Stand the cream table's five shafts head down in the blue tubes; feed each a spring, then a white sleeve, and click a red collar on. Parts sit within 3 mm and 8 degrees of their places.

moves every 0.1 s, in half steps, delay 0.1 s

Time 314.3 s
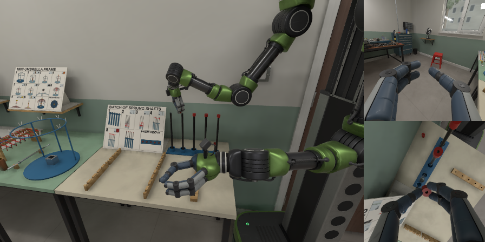C524 R493589489519598510542501409009t500489645i512514647m488515646e572563471 L490582336413508451451503587016t500517646i512484647m488484646e632577366

hold
hold
R503500503500500497500
R504502507502502490500
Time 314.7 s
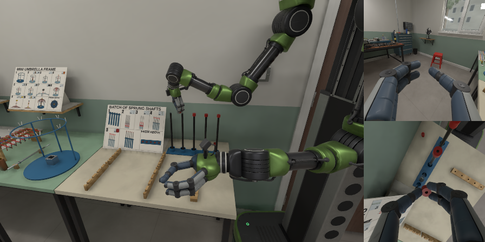C524 R493589489519598509543500409009t500488645i512513646m488515646e571563471 L490582336413508451451503587016t500517646i512484647m488484646e632577366

R507504510502502484500
R505504511500504480500
R505506511502504479500
R505506511502504479500
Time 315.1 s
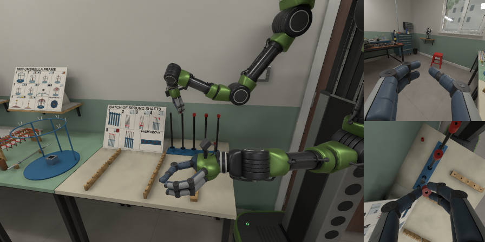C524 R494590490527596509541497409009t500488645i512513646m488515646e568561472 L490582336413508451451503587016t500517646i512484647m488484646e632577366

R507506513500502480500
R510506510500502486500
R511504509500502492500
R511504506
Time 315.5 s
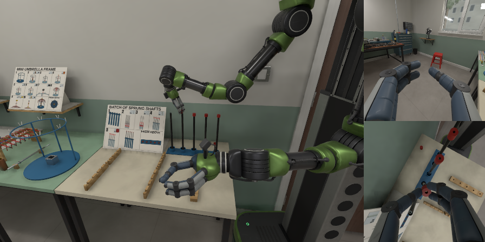C524 R495591492537592509539493408009t500488645i512513646m488515646e565559473 L490582336413508451451503587016t500517646i512484647m488484646e632577366

R511502506500500500500
R513502504494500511500
R513500504488498522500
R513498504484498532500
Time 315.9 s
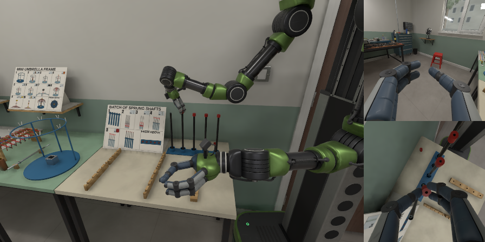C524 R496592493535593508539493408009t500488645i512513646m488515646e568561473 L490582336413508451451503587016t500517646i512484647m488484646e632577366

R511498506483498537500
R510500504481498538500
R510502504481498538500
R507502502484500532500
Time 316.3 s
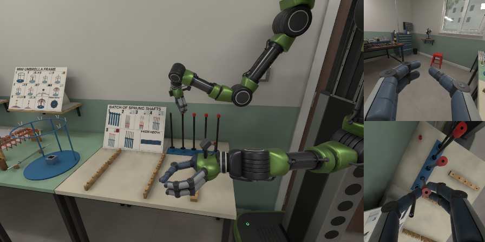C524 R497592494516599499542492409009t500488645i512513646m488515646e578567476 L490582336413508451451503587016t500517646i512484647m488484646e632577366

R506504500488500525500
R503506500493500515500
R501508499
hold
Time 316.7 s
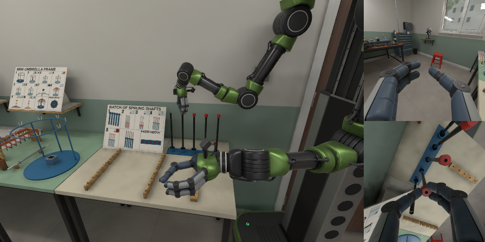C524 R498593494502600492543492410009t500488645i512513646m488515646e583570476 L490582336413508451451503587016t500517646i512484647m488484646e632577366

R501504499
hold
hold
hold
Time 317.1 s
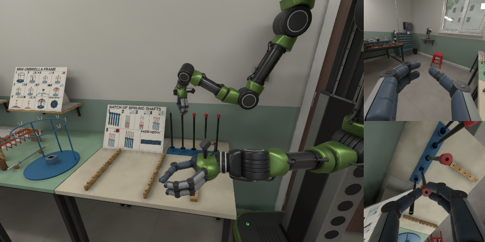C524 R497594493502600492543492410009t500488645i512513646m488515646e584570476 L490582336413508451451503587016t500517646i512484647m488484646e632577366

hold
R501502501t500513494i500486494m500488495
R501508501t500523487i500478490m500480491
R501512501t500529482i500474487m500475488
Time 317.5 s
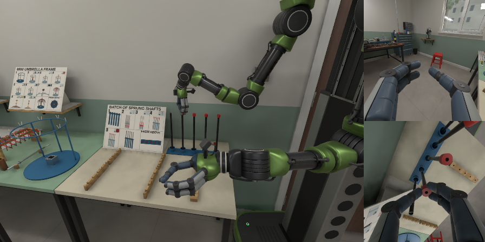C524 R497594493502600492543492410008t500488645i512513646m488514646e584570476 L490582336413508451451503587016t500517646i512484647m488484646e632577366

R501516499m500475488
R501520499m500474487
R503522500t500527484
R503522500500500500500
